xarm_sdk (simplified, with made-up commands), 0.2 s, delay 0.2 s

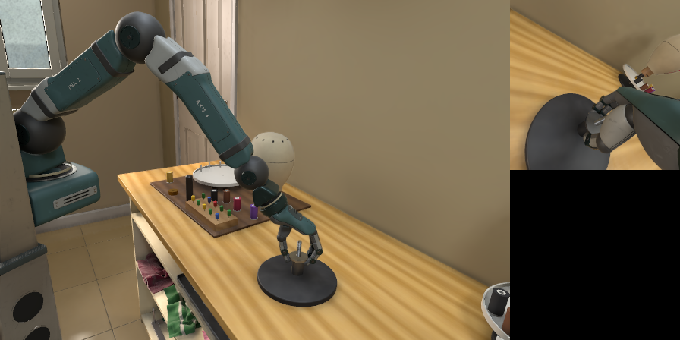R 260 -587 859, -2 0 -100, 32 -95 -1, 27, tips 12 27 123, 24 70 124, 6 70 124. Camera -417 -800 1308, 85 42 -32, 45 -89 3
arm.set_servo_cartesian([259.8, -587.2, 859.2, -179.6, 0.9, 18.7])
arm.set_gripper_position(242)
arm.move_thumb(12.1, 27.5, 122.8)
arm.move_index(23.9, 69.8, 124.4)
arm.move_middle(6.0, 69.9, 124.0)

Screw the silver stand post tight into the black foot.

arm.set_servo_cartesian([258.5, -589.3, 861.2, -180.2, -7.6, 6.7])
arm.set_gripper_position(102)
arm.move_thumb(19.8, 55.8, 112.8)
arm.move_index(22.0, 54.0, 120.5)
arm.move_middle(5.8, 57.2, 119.3)
